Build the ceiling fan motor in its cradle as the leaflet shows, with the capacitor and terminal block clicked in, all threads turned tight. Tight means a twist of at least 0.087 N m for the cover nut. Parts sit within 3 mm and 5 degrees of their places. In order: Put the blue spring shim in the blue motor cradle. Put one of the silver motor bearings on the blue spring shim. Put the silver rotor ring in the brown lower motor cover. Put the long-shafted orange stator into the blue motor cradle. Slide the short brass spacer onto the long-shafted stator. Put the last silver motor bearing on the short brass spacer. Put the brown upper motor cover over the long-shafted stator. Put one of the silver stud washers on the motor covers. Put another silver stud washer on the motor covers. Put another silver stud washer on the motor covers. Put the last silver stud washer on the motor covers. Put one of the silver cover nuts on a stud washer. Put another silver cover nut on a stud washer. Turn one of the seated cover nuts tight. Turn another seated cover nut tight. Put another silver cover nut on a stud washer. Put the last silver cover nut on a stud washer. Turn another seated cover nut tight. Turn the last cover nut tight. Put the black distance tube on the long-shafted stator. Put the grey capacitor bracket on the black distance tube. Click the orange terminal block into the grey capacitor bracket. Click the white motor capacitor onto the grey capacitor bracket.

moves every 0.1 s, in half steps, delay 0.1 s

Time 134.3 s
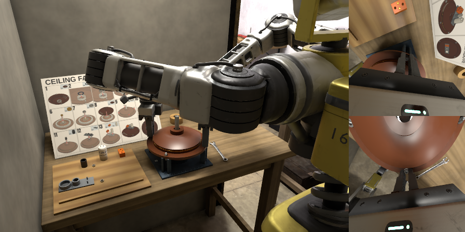C524 R522614442500600500527500596009e580524467 L474615460500600500527500596009e460536393

R497500497500604500504 L503498503502602501504
R500500500500522500500 L500498500500522500500
R502500501500434500500 L499498497500434500500
R503500503500390500500 L497498497500390500500e501488498
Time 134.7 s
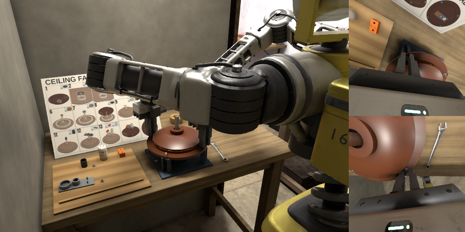C524 R522614441500600500576500565013e578521465 L475615461500600500576500565009e460537394

R503500503500380500500 L497498495500382500500
R501500504500380500500e505510506 L499498496500380500500
R499500504500396500494 L499500496500396500494
R499500502500478500500 L498502499500478500500
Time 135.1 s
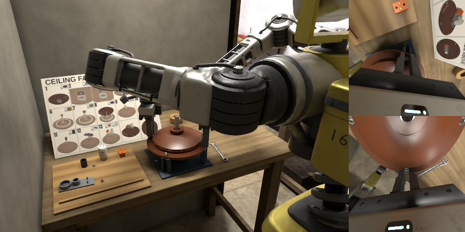C524 R523614442500600500503500600013e580524467 L474614460500600500502500600013e460535393

R501500498500568500500 L499502502500566500500
R501500496500610500500 L499502504499610502500
R499500496500618500500 L501502504499620502496
R499500496500620500497 L501502504500620500504
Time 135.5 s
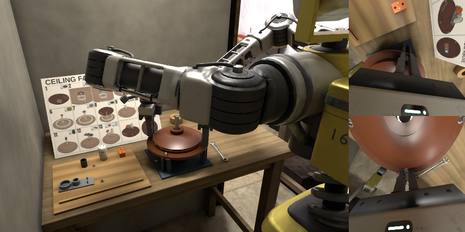C524 R522614441500600500527500596009e580523467 L474614460500600500527500596010e460536393

R499500497500604500510 L501502503500602500510
R500500500498522499504e495492494 L500502500500522500503
R501500503500434500500 L501500498500434500500
R501500503500390500500 L499500497500390500500e501490498
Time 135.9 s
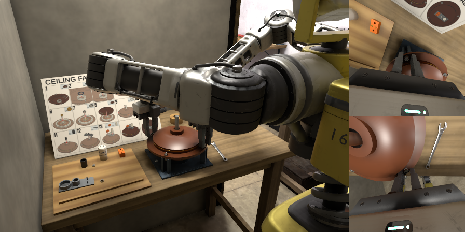C524 R522615441500600500576500565013e578521465 L475615460500600500576500565015e460537394

R501500503500380500500 L497500497500382500500
R501500504500380500500 L499500496500380500500
R501500504500398500494 L499500496500396500494
R499500502500478500500 L500498500500478500500
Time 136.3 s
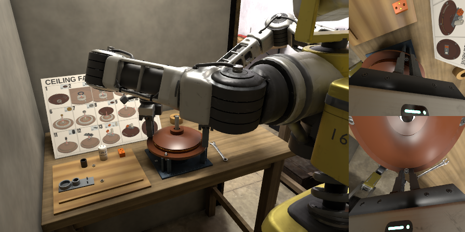C524 R522615442500600500503500600013e580524467 L474615460500600500502500600013e459536393

R501500498500566500500 L499498502500566500500
R499500496500610500500 L501498504500610500500
R499500496500620500497e489480488 L501498504500620500497e503500505
R497500497500620500500 L503498505500620500500
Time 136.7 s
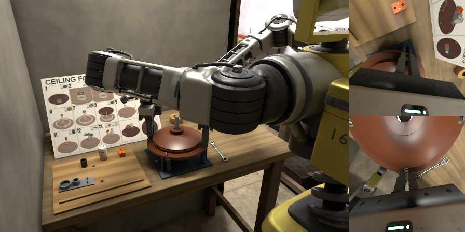C524 R522615441500600500527500596009e580524467 L474615460500600500527500596009e459537393

R497500497500610500500 L503498503500610500500
R498500499500570500500 L502498501500570500500
R500500500500526500500
L500498500500504500500
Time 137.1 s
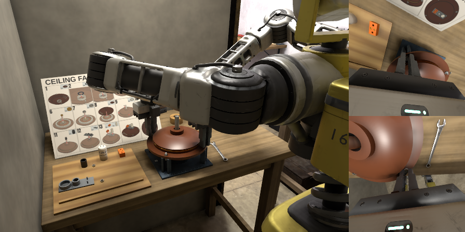C524 R522615441500600500585500553009e578521465 L475615461500600500585500553009e460537394

hold
R500500500500492500504 L500498500500492500504
R501500503500452500500 L499498497500452500500
R503500503500408500500 L497498497500408500500
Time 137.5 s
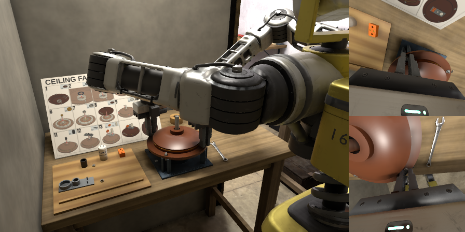C524 R522615441500600500585500553009e578521465 L475615461500600500585500553013e460537394

R503500503500386500500 L497502497500386500500
R501500503502380501500 L499502496500380500500e500492500
R501500504502380501500 L499500496500380500500
R501500503501398498494 L499500496500398500494
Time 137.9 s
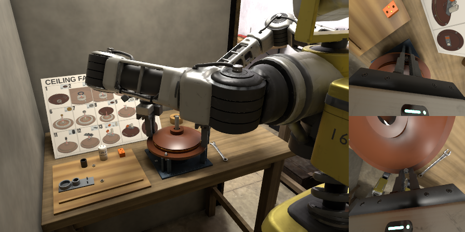C524 R522614442500600500524500597013e580524467 L474615460500600500524500597013e460536393

R499500502500478500500 L501502498500478500500
R499500497500566500500 L499500502500566500500
R499500496500610500500e491482489 L501500504500610500500
R497500495500620500497 L501500504500620500497e504502508
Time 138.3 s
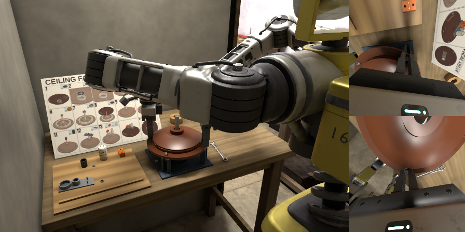C524 R523615442500600500506500600009e580525467 L474615460500600500506500600009e459536393

R497500497500620500500 L503500505500620500500
R497500497500604500504 L503500503500602500504
R500500500500522500500 L500500500500522500500
R501500503500432500500 L499500497500434500500
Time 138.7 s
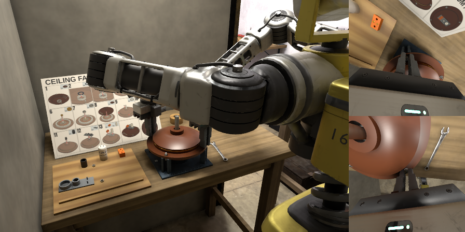C524 R522615441501600500578499562013e578521465 L475615461500600500578500563013e460537394

R503500505500388500500 L497500497500390500500
R501500504500382500500 L499500497500382500500
R501500504500382500500e506510506 L499500496500380500500e499490497
R501500504500396500494 L499500496500396500494
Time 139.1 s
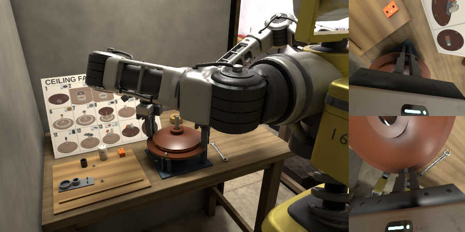C524 R522614442500600500524500597013e580524467 L474615460500600500524500597013e460537393

R502500501500478500500 L501498498500478500500
R501500498500568500500 L501500503500566500500
R499500496500610500500 L501500504500610500500
R499500496500618500497 L501500504500620500497
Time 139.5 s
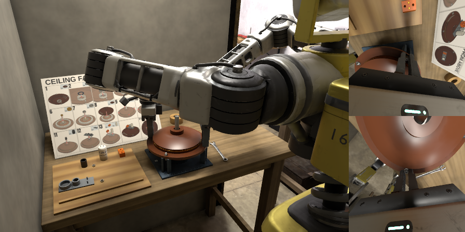C524 R522615442500600500517500599009e580524467 L474615460500600500516500599009e459537393

R497500495500620500500 L503500503500620500500
R497500497500604500504e491482489 L503500503500602500504
R500500500500522500500e492488491 L500500500500522500500e501494503
R502500501500432500500 L499498497500434500500
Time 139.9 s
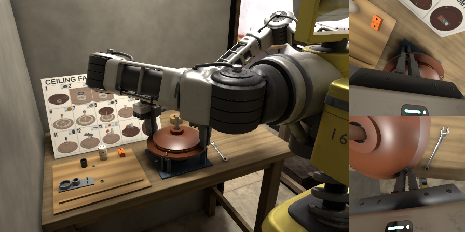C524 R522615441500600500580500560013e578521465 L475615461500600500579500561013e460537394

R503500503500388500500 L499498497500390500500
R503500505500382500500 L499500497500380500500
R501500504500382500500 L497500495500380500500
R501500504500396500494 L499500496500398500494
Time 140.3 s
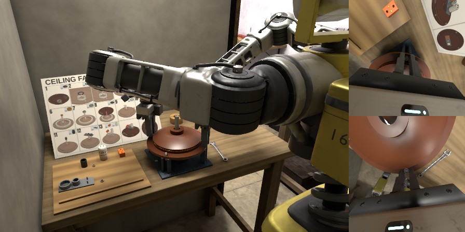C524 R522615442500600500524500597013e580524466 L474615460500600500524500597013e460536393

R500500500500478500500 L500500500500478500500
R499500497500566500500 L499500502500566500500
R499500496500610500500 L501500504500610500500
R497500495500620500497e491480489 L501500504500618500497e500500506
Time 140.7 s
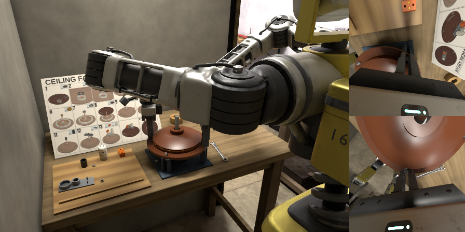C524 R523615442500600500506500600009e580525467 L474615460500600500506500600009e459536393

R497500497500620500500 L503500505500620500500
R497500497500602500504 L503500503500604500504
R500500500500522500500 L500500500500522500500
R501500503500434500500 L499500497500434500500
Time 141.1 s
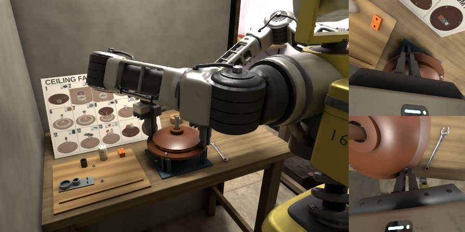C524 R522615441500600500578500563013e578522465 L475615461500600500578500563013e460537394

R503500503500390500500 L497500497500390500500
R503500505500382500500 L497500497500380500500
R501500504500380500500 L499500496500380500500e500490500
R499500504500396500494 L501500496500398500494
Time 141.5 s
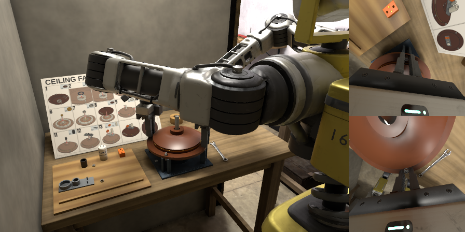C524 R523614442500600500525500597013e580525467 L474615460500600500524500597013e459537393

R500500500500478500500 L501500498500478500500
R501500498500566500500e495486494 L499500502500566500500
R499500496500610500500 L499500504500610500500
R499500496500620500497 L501500504500618500497
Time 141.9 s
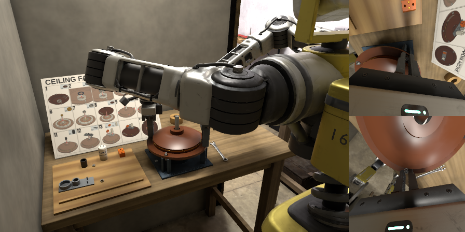C524 R522615442500600500506500600009e580525467 L474614460500600500506500600009e459536393

R499500497500620500500 L501500503500620500500
R499500497500610500500 L501500503502612501500
R499500497500570500500 L501500503502570501500
R500500500500526500500 L500500500499526502500
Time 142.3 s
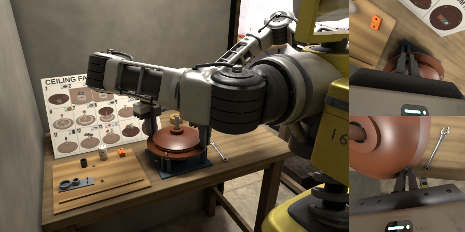C524 R522615441500600500579500561009e579522465 L475615461500600500579500561009e460538393

hold
R500500500500500500500 L498500499500500500500
hold
hold
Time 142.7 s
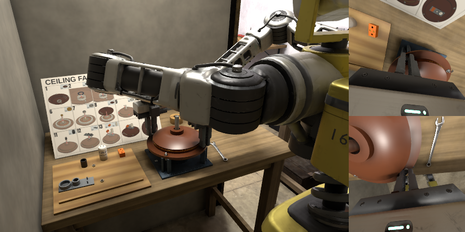C524 R522615441500600500586500551009e578522465 L475615461500600500586500551009e460538394

R502500501500452500504e500500500 L498500499500450500504e502492501
R503500503500402500500 L497500497500402500500
R503498505500382500500 L497500497500382500500
R503500505500382500500 L499500496500382500500
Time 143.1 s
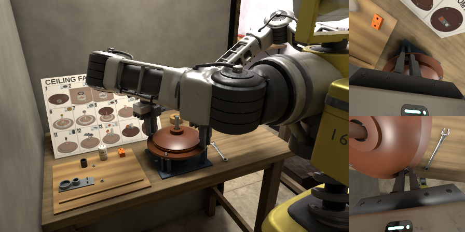C524 R522615441500600500563500577013e579522466 L474615460500600500563500578013e460537393

R501500504500382500500 L499500496500380500500
R499500502500396500494 L499500496500396500494
R500500500500478500500 L500500500500478500500
R499500497500566500500 L499500502500568500500e503498505
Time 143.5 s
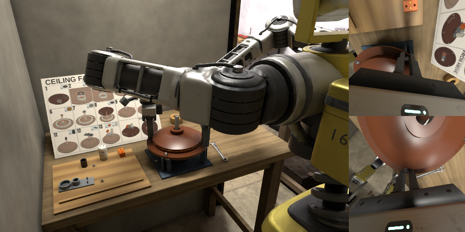C524 R523614442500600500485500599009e581526468 L474615459500600500484500599013e459536393

R499500496500610500500e490484491 L501500504500610500500
R499500496500618500497 L501500504500618500500
R497500497500620500500 L503500503500620500497
R497500497500604500504 L503500503499604502510
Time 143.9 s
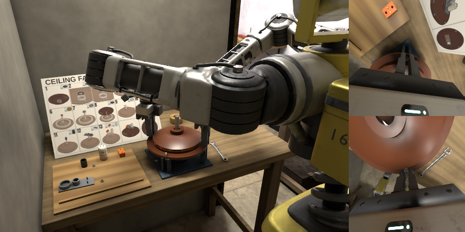C524 R522615441500600500557500582009e579523466 L474615460500600500557500582009e460537393

R500500500500522500500 L500500500500522500504
R501500503502434501500 L499500497500434500500
R503500503500390500500e506508506 L499500497500390500500
R503500503500380500500 L499500496500380500500
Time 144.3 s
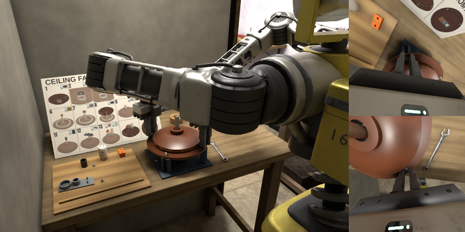C524 R522615441500600500563500577013e579523466 L474615460500600500563500578013e460537393

R501500504500380500500e506508506 L499500496500380500500e500488500
R499500504500398500494 L499500496500398500494
R499500502500478500500 L500498500500478500500
R501500498500566500500 L499498502500566500500
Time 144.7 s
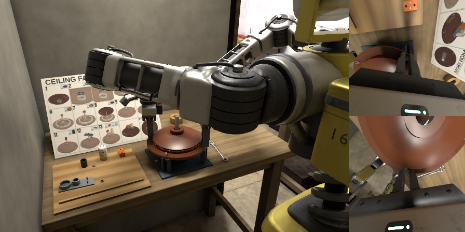C524 R522614442500600500485500599011e581525467 L474615459500600500485500599009e459535393

R499500496500610500500 L501498504500610500500
R499500496500620500500 L501498504500618500497
R499500496500620500497 L501498504500620500500
R499500497500602500510 L501498503500604500504
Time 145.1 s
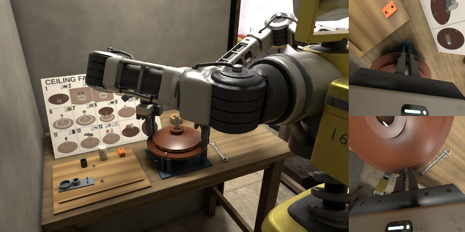C524 R522614441500600500557500582009e579522466 L475615460500600500557500582009e460537393

R500500500500520500504 L500498500500522500500
R502500501500434500500e503504503 L499498497500434500500e500492500
R503500503501390498500 L499502497500390500500
R501500504500382500500 L499502497500380500500
